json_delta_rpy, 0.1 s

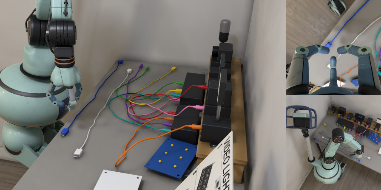R 159 -267 84, 0 1 -100, 98 17 0, 23, tips 0 -20 132, 17 10 133, -17 10 133. Base. Camera 602 -1222 652, -18 88 -45, 98 22 3

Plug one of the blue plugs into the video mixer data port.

{"arm": {"position": {"x": 0.3, "y": 0.3, "z": -17.8}}}
